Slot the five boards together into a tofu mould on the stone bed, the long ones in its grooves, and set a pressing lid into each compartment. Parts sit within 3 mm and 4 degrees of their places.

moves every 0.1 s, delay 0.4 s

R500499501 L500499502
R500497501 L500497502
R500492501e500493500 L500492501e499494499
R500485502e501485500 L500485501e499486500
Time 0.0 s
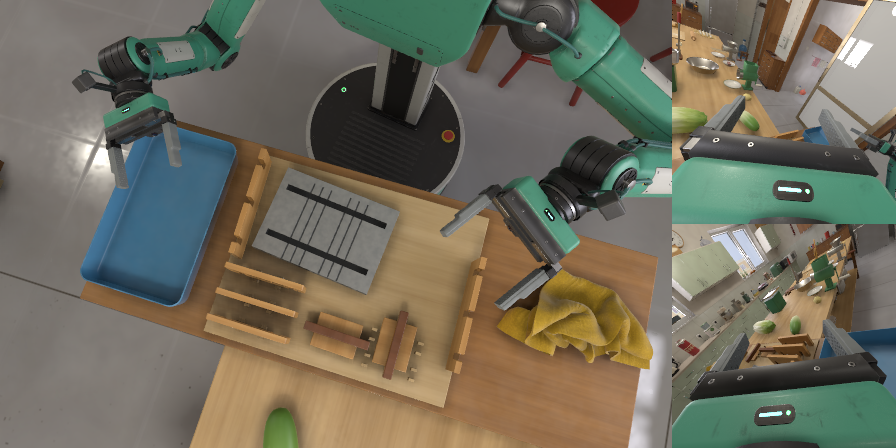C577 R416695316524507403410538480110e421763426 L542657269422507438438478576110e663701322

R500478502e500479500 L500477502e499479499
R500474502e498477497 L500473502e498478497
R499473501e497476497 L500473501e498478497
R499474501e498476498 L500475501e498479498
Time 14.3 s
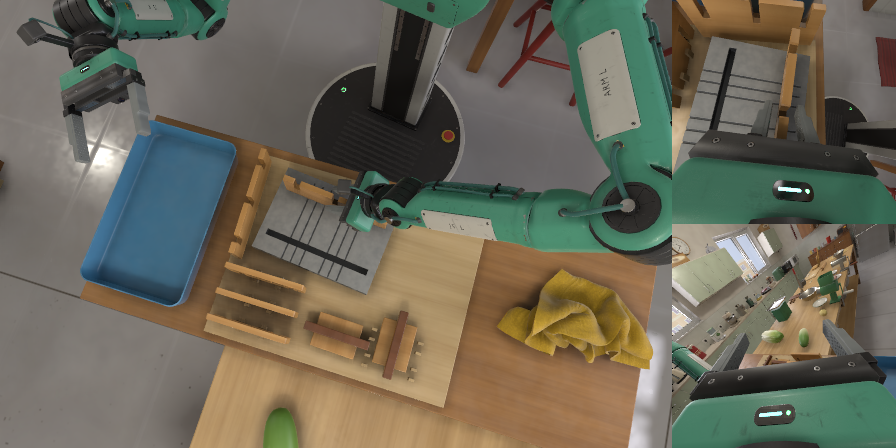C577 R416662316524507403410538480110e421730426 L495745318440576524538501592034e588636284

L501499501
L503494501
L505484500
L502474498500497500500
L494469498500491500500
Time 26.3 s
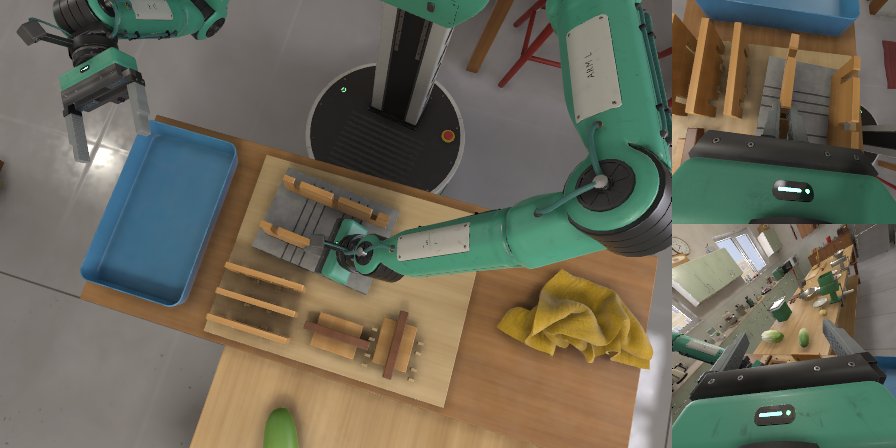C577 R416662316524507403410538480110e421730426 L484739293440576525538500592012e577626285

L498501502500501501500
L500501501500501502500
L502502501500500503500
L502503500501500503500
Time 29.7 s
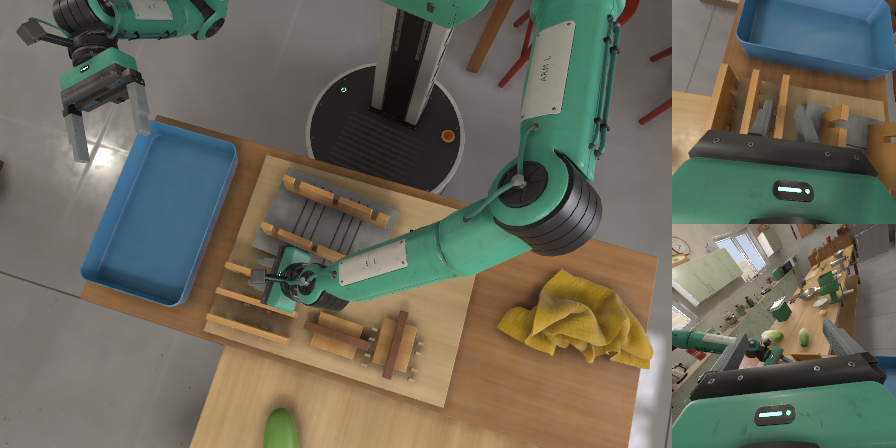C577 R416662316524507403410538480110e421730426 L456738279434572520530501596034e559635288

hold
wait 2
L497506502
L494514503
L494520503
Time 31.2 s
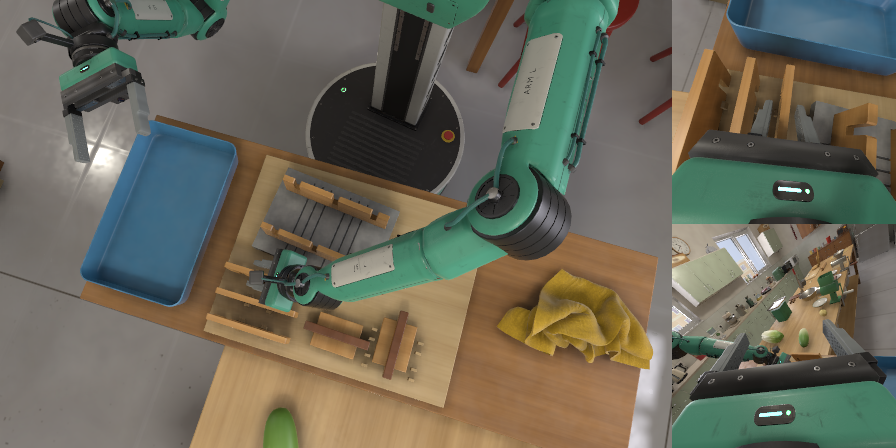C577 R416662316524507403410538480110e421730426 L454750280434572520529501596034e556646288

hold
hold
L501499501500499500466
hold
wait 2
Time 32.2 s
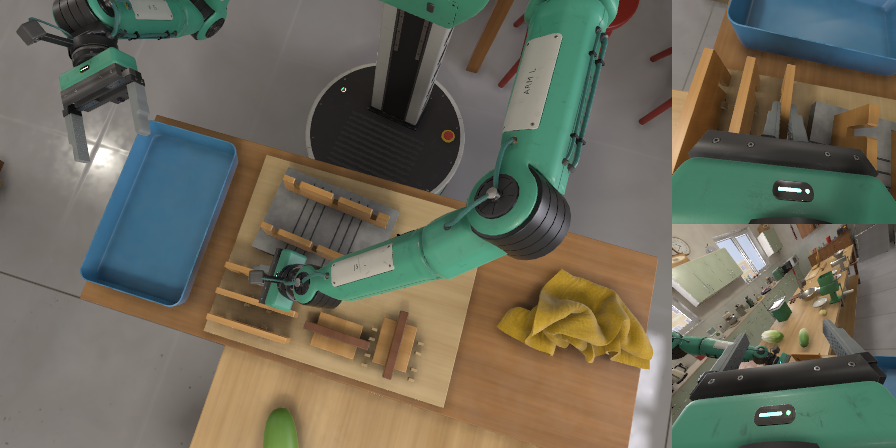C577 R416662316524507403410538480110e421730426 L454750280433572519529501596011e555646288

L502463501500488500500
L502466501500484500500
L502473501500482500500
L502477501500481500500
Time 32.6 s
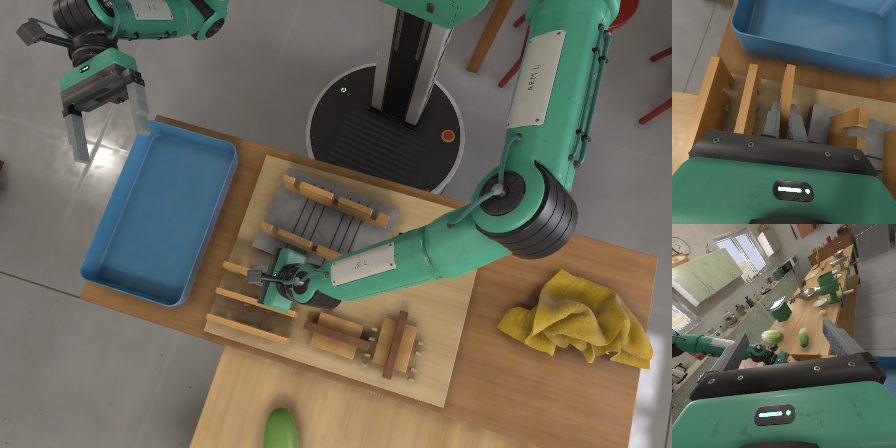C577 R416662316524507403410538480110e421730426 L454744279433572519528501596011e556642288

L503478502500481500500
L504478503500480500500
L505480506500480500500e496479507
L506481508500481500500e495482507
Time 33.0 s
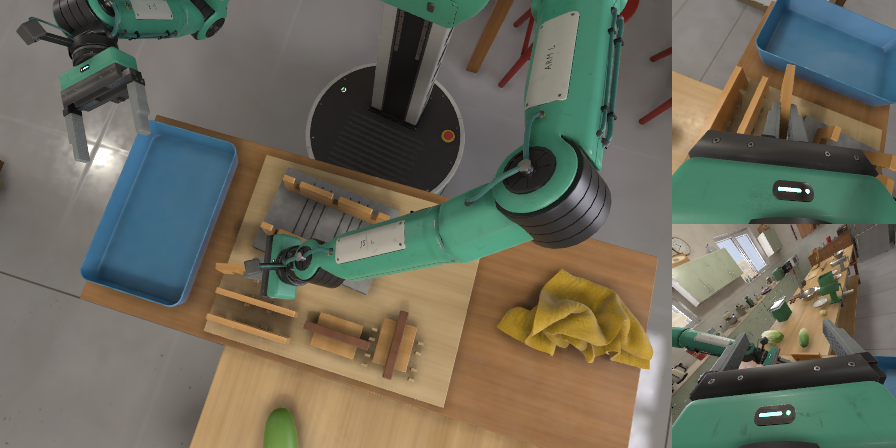C577 R416662316524507403410538480110e421730426 L454732279431572502504501600011e558628289

L507483510500481500500e495484507
L507485512499481500500e497492504
L508488515499480500500e502504498
L509492517500481500500e506515493
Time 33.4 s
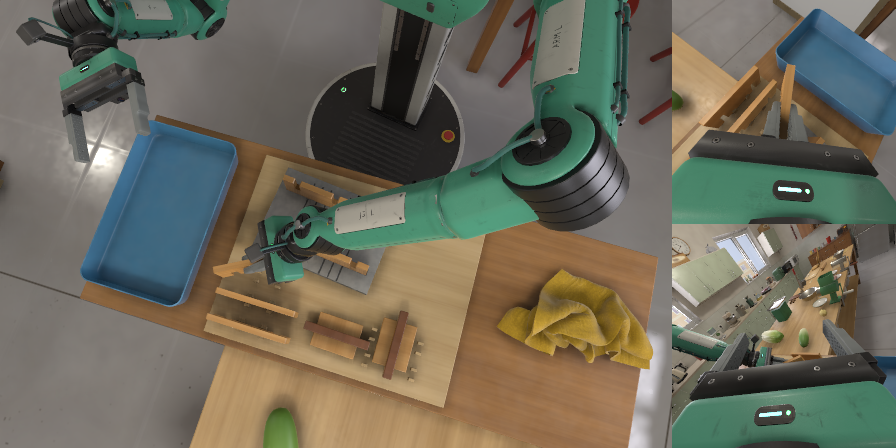C577 R416662316524507403410538480110e421730426 L455723281433572483476501597011e558618292

L511495517500481500500e506522491
L511498517500481500500e497519495
L511499518500481501500e486513501
L510500519500480501500
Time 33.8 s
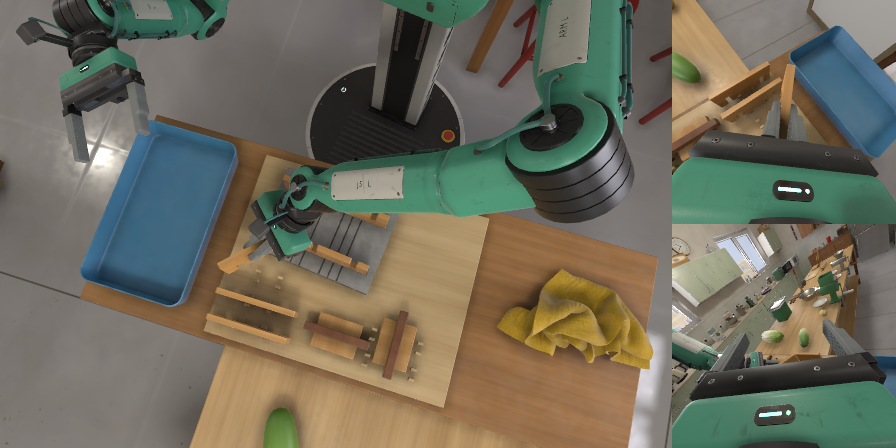C577 R415662316524507403410538480110e421730426 L458718286440571464449501586011e557614293

L510501519500480500500
L511502520500481500500
L512502521500481500500
L513505524500484500500
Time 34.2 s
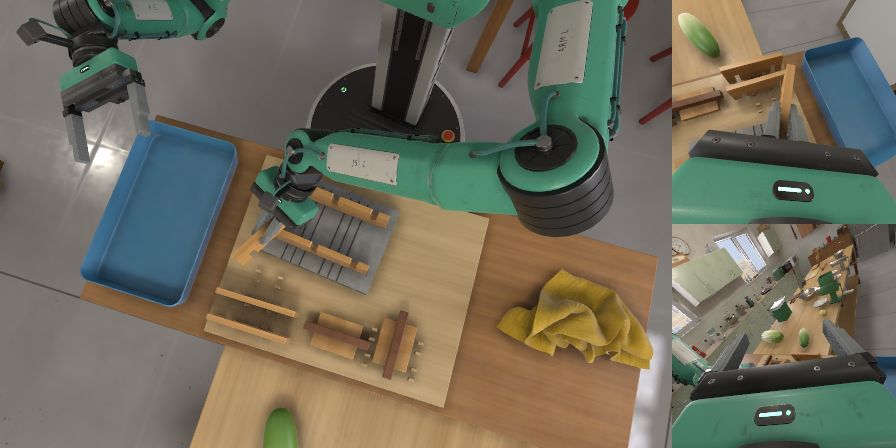C577 R416662316524507403410538480110e421730426 L462717293452571449428500569011e557621291

L512508525500488500500
L508511517499493500500
L504512507
L502509501
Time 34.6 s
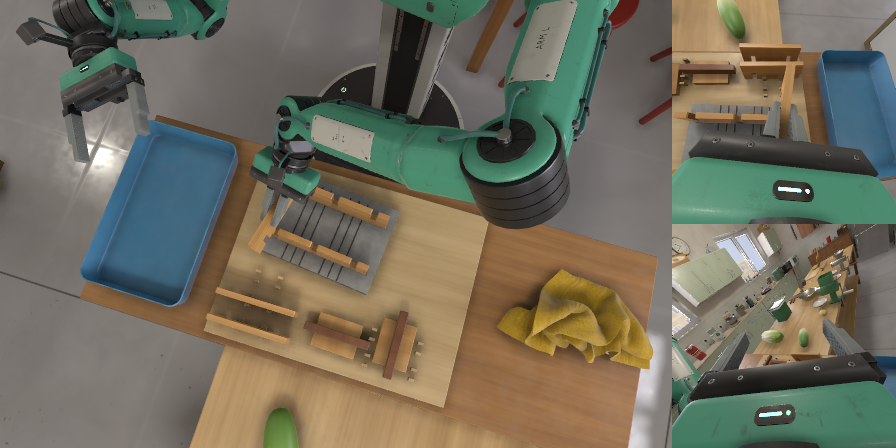C577 R416662316524507403410538480110e421730426 L466718302467571438412500547011e548624294

hold
L501500500
hold
hold
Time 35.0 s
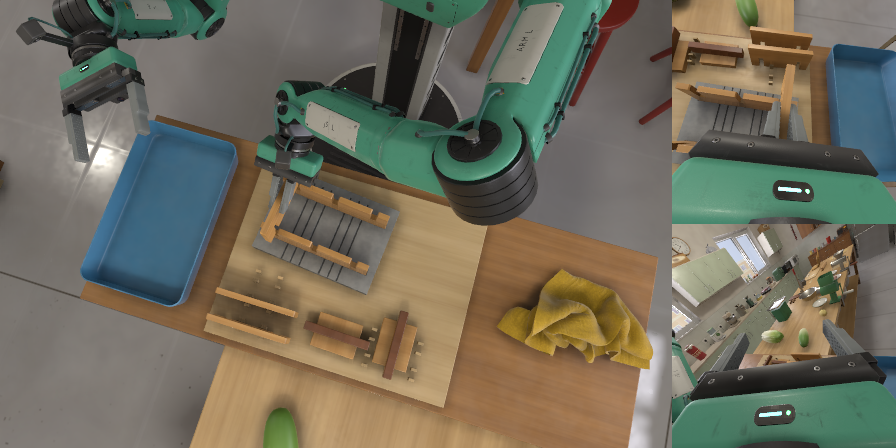C577 R415662316524507403410538480110e421730426 L469723307473571435408500539011e541629295

hold
L501501501
L501504502
L501506502
L501507501
L501510500
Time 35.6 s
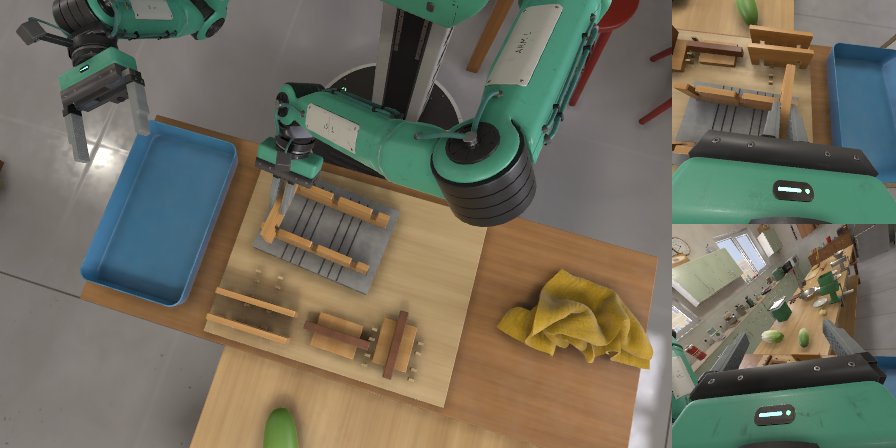C577 R416662316524507403410538480110e421730426 L468724307473571435408500539011e541630295

L501514500
L501515501
L501514501
L501512501
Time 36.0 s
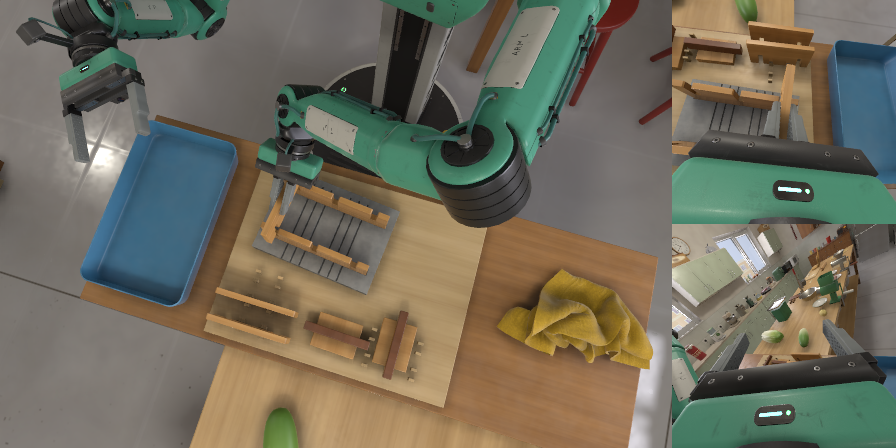C577 R416662316524507403410538480110e421730426 L468726308473571435408500539011e540632296

L502511501
L502511501e497508501
L501513500e495508502
L501515500
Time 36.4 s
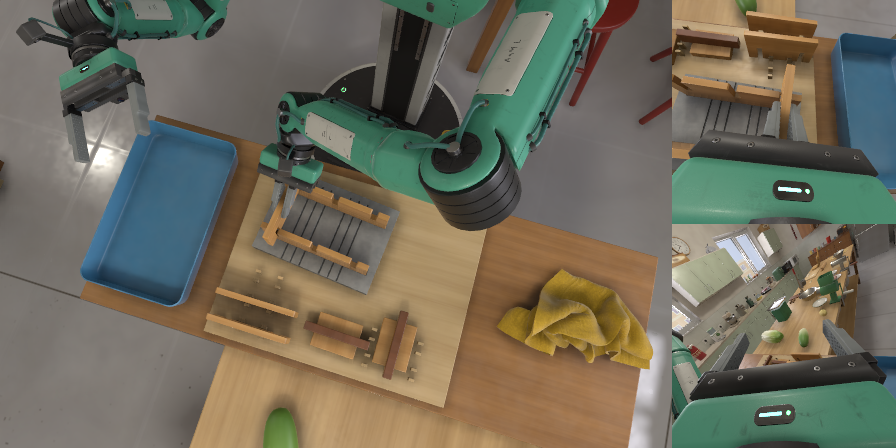C577 R416662316524507403410538480110e421730426 L468732307473571435408500539011e539636296

L501514501
L502512501
L501507501
L501503501
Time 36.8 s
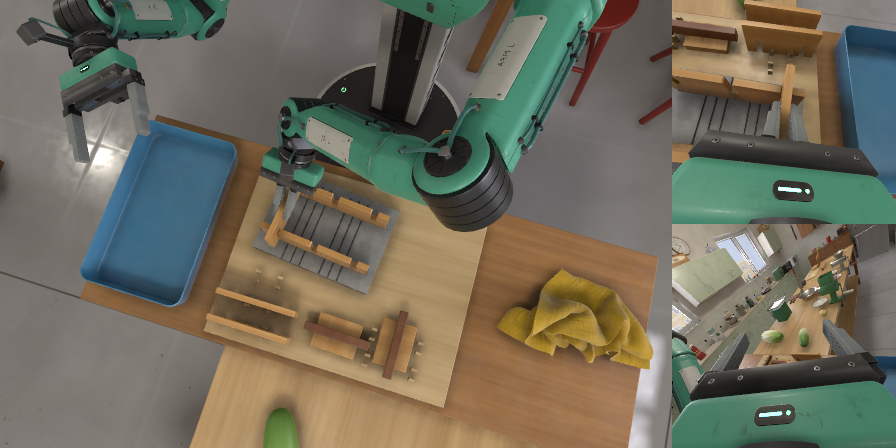C577 R416662316524507403410538480110e421730426 L468738308473571435408500539011e537640296

hold
hold
hold
L501501501501500500523
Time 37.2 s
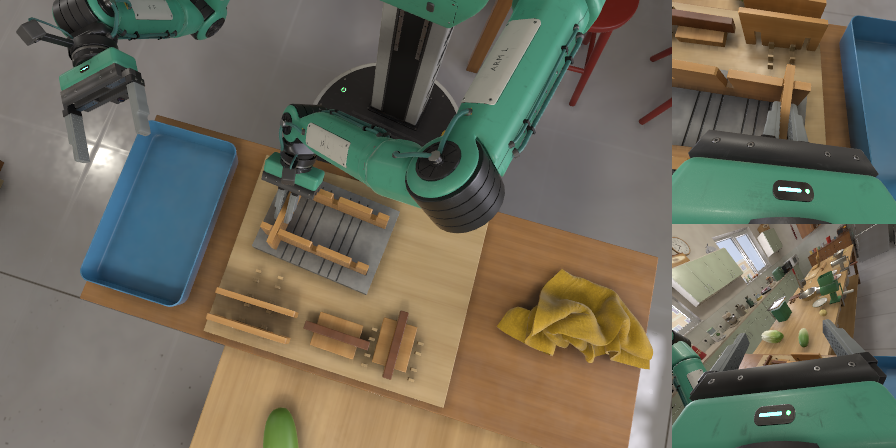C577 R416662316524507403410538480110e421730426 L468743307473571435408500539011e536644296

hold
hold
hold
hold
hold
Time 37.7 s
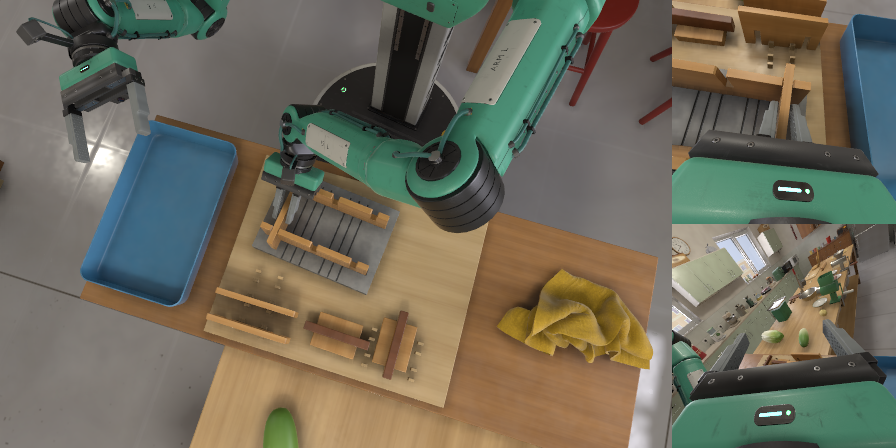C577 R416663316524507403410538480110e421730426 L468744308473571436408500539030e536644296

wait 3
L503490503
L504479504499501500500
L502470498499505500500
L499469490500509500500
L496477483500514501500
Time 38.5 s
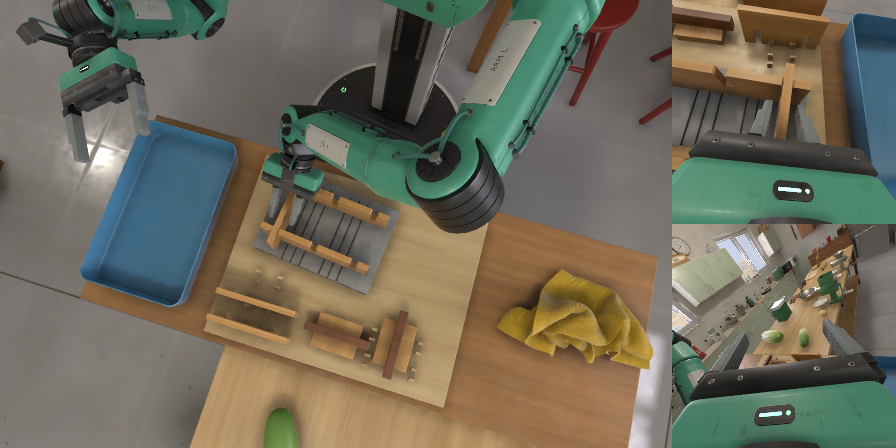C577 R416662316524507403410538480110e421730426 L468744308473572436408500539034e536644296

L494489481500518501500e529490488
L493496480500520500500e533502486
L493497481500520500500e529499489
L494498481500519501500e520489495
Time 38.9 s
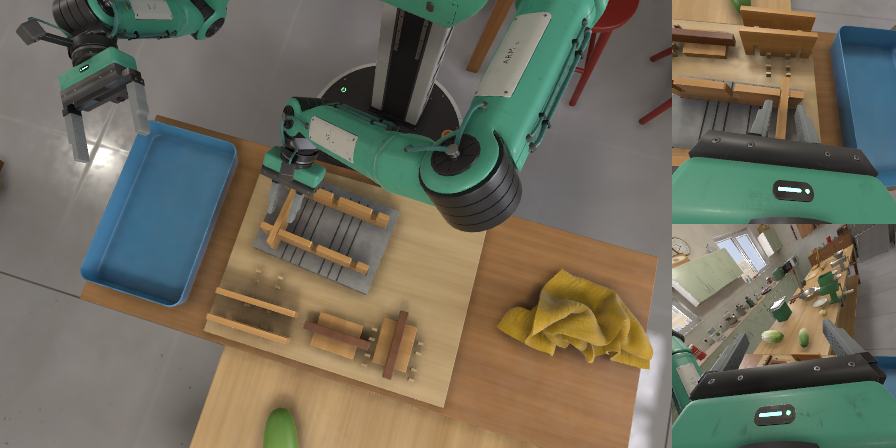C577 R415662317524507403410538480110e421730426 L468733306469571437411500545034e540635295

L493499481500519501500
L494500483500519500500
L494500482500519500500
L495500482500520501500
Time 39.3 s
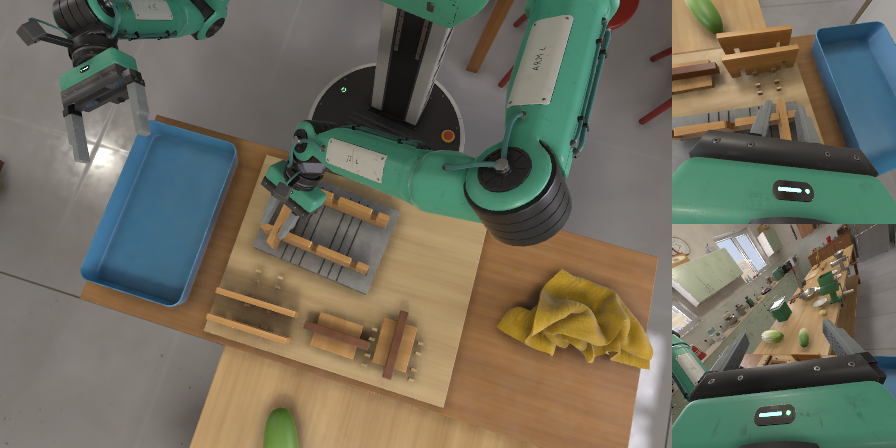C577 R416663316524507403410538480110e421730426 L465731298453571448426500567034e552633290

L495501481500520501500
L495500483500519501500
L494500483500519501500
L494501483500519500500
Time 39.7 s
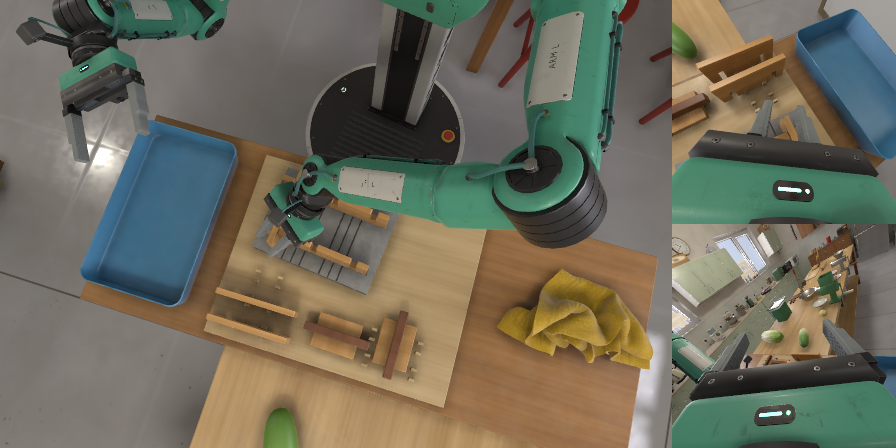C577 R415662316524507403410538480110e421730426 L462731291440571463447500585034e559628289

L495501483500519500500
L495501483500519501500
L495502483500519501500
L495503483500519501500
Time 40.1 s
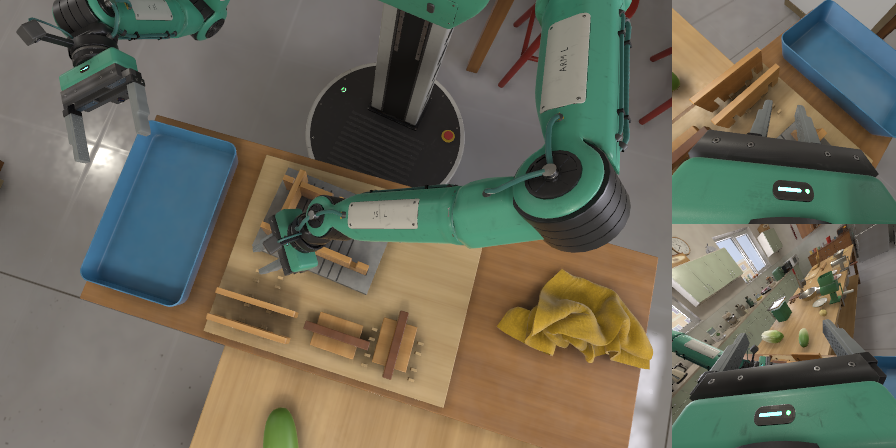C577 R416662316524507403410538480110e421730426 L459731283432570481473500596034e564628287

L494504484500519500500
L493506483500517500500
L493508483500514501500e490529500
L494510488500509501500e493529500
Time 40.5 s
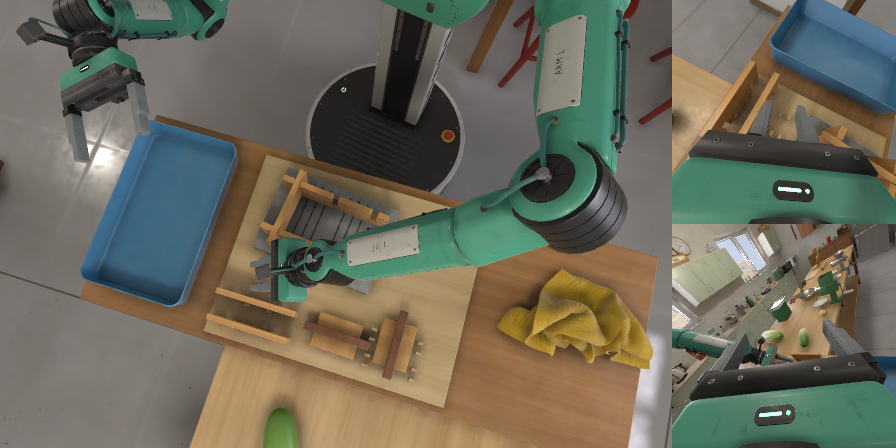C577 R416662316524507403410538480110e421731426 L457732275429570500501500600034e563630287

L497510493500505500500e495525500
L498506498e497515501
L500502499e499510500
Le500506500
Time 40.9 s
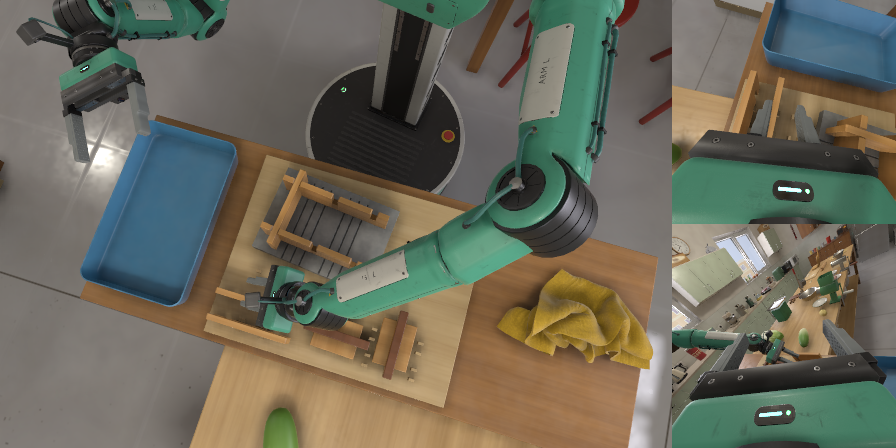C577 R416662316524507403410538480110e421730426 L453735268431570518525500597034e559638287

hold
hold
hold
hold
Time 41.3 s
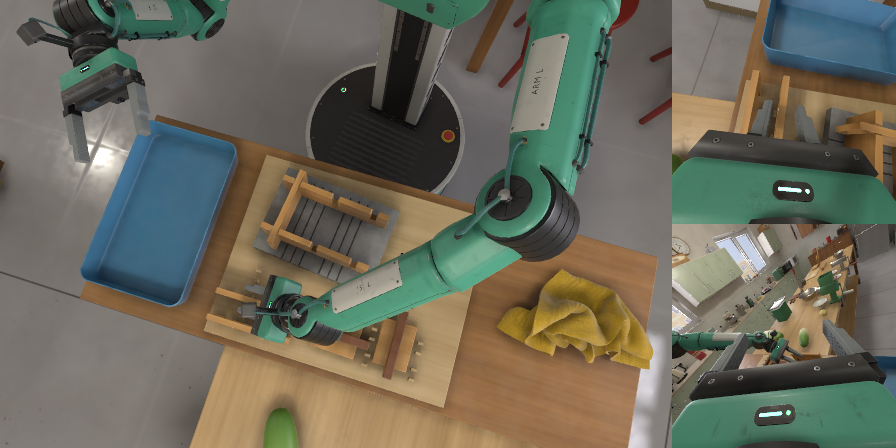C577 R416662316524507403410538480110e421730426 L452739266432570521529500596034e558645287

Re499500498 L496506502e498515501
L493514503499499501500e495524501
L494521503e494525503
L497520501e494524503
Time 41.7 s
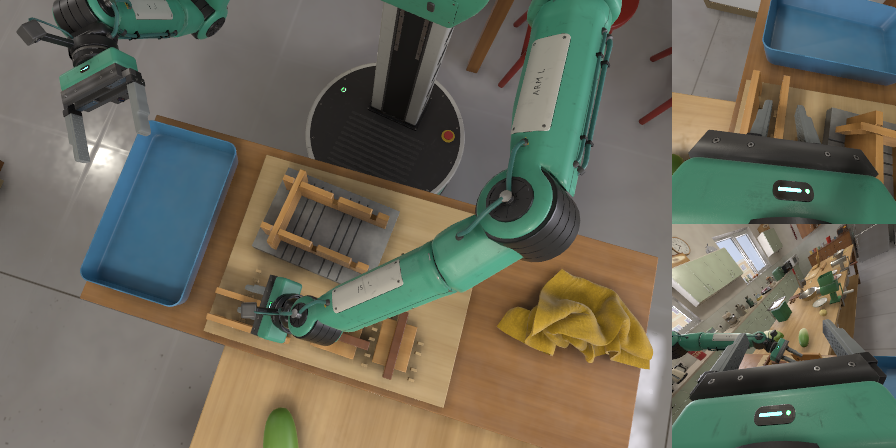C577 R416662316524507403410538480110e421730426 L452739266432570521529500596034e558645287

L500515501
L501509501
L501504501
hold
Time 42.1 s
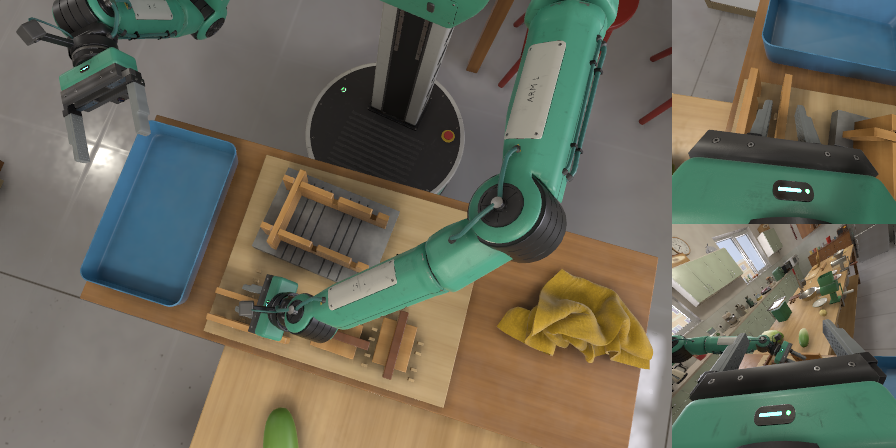C577 R416662316524507403410538480110e421730426 L450745266431570519528501596034e557651287

hold
hold
hold
L501499501500500500466
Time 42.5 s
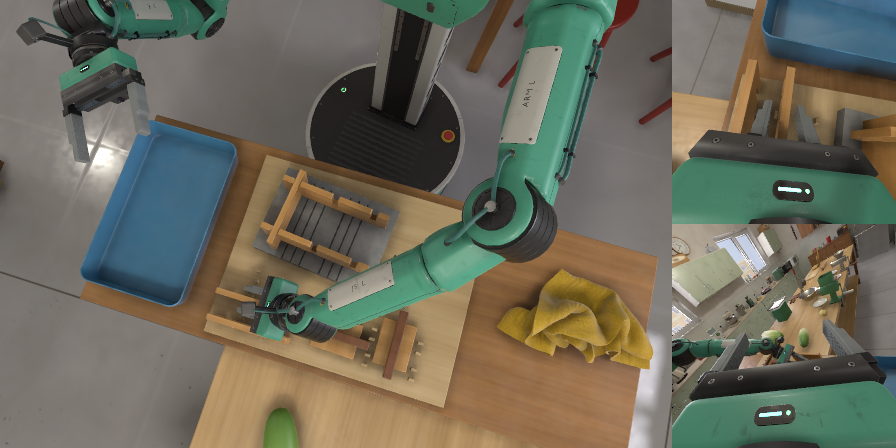C577 R416662316524507403410538480110e421730426 L450749266431570519528501596034e557656288

hold
hold
hold
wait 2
L502494501
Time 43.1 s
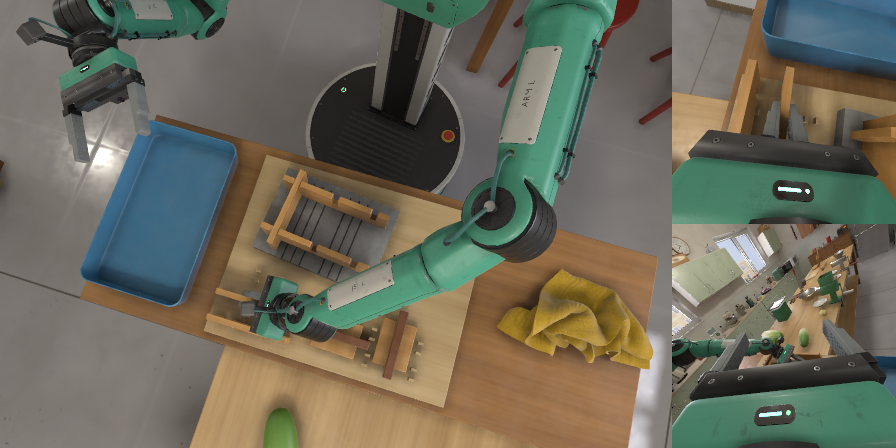C577 R416662316524507403410538480110e421730426 L449749266431570519528501596012e556656288

L502484501
L503471501500497500500
L505461503500492500500
L507461505500487500500
L509467507500483500500
L511475508500481500500
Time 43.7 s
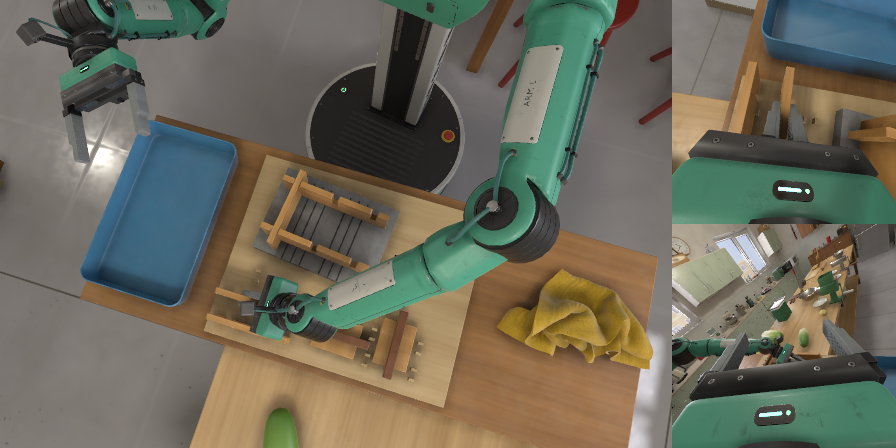C577 R416663316524507403410538480110e421730426 L450747266431570519528501596011e557654288

L512479510500481500500
L514482512501481500500
L516484513501480500500
L518486514500480500500
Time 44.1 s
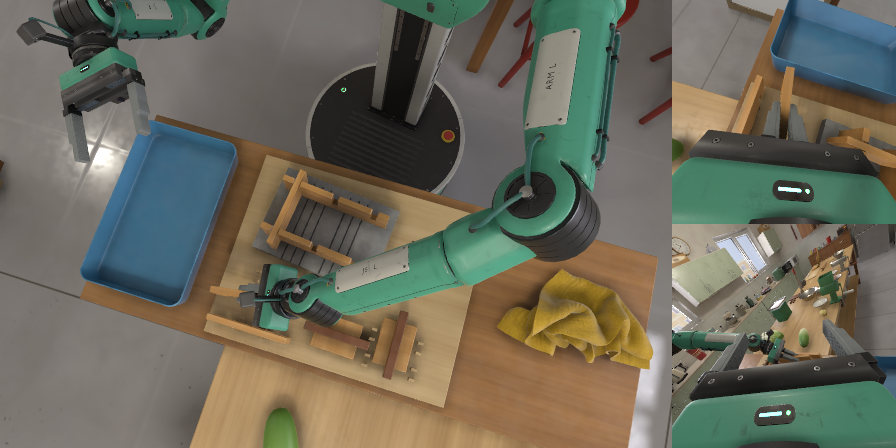C577 R416662316524507403410538480110e421730426 L452732268429570507511501599011e562637286

L518489515500481500500e491473511
L518490515500481500500e493480509
L520492515500480500500e499488505
L520493516500480499500e504498500
